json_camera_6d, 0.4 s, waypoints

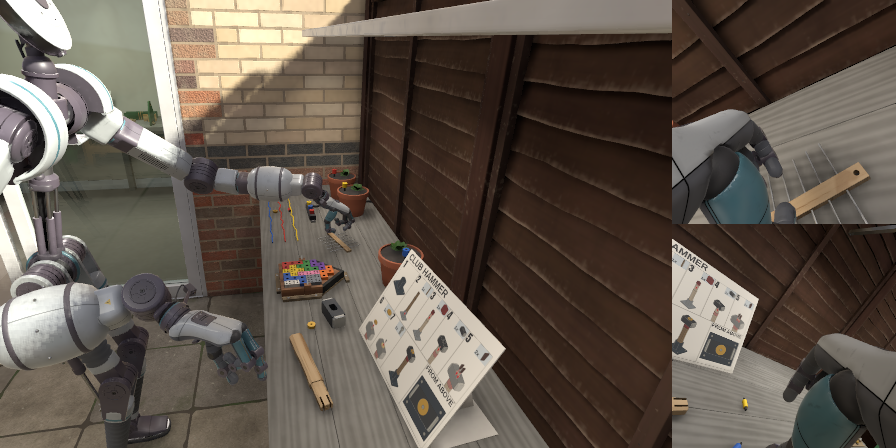R -184 306 808, 41 89 20, 84 -28 -46, 36, tips 22 19 153, 22 96 155, 8 54 93. L 12 33 1725, -2 90 43, -88 19 -43, 19, tips 24 -31 134, 26 -86 135, 9 -54 93. Base. Camera 1571, 2 -91 -42
{"right": {"position": [-0.184, 0.306, 0.808], "rotation": [0.355, -0.352, 0.866, 0.841, -0.284, -0.461], "gripper": 0.036, "thumb": [0.022, 0.019, 0.153], "index": [0.022, 0.096, 0.155], "middle": [0.008, 0.054, 0.093]}, "left": {"position": [0.012, 0.033, 1.725], "rotation": [0.473, 0.386, -0.792, -0.881, 0.189, -0.434], "gripper": 0.019, "thumb": [0.024, -0.031, 0.134], "index": [0.026, -0.086, 0.135], "middle": [0.009, -0.054, 0.093]}, "base": [0.000, 0.000, 0.000]}

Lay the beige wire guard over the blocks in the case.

{"right": {"position": [-0.185, 0.306, 0.808], "rotation": [0.355, -0.352, 0.866, 0.841, -0.284, -0.461], "gripper": 0.036, "thumb": [0.022, 0.019, 0.153], "index": [0.022, 0.096, 0.155], "middle": [0.008, 0.054, 0.093]}, "left": {"position": [0.011, 0.081, 1.749], "rotation": [0.453, 0.390, -0.801, -0.891, 0.180, -0.417], "gripper": 0.018, "thumb": [0.024, -0.030, 0.133], "index": [0.026, -0.086, 0.135], "middle": [0.009, -0.054, 0.093]}, "base": [0.000, 0.000, 0.000]}
